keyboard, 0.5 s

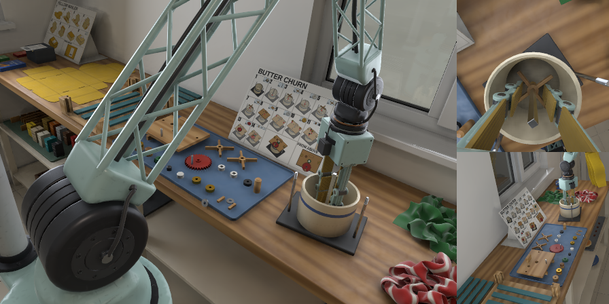R 319 640 789, 0 100 0, 26 0 -97, 48. Base. Camera 716, 3 53 85, 100 -7 0

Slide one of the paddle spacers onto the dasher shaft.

> r24 z5
